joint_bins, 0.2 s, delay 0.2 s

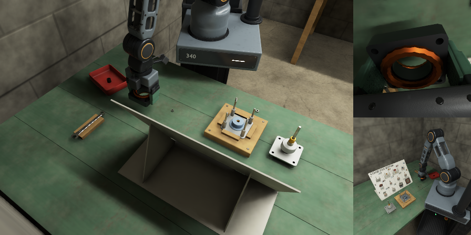R joints 34 36 128 -1 16 -9, 343 -191 865, 0 -1 -100, 41 91 0, 80. Torso joints 568. Base. Camera 967 16 1465, -66 -10 -74, -16 99 1

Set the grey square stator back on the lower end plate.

97 116 137 128 132 159 190 128 128 128 128
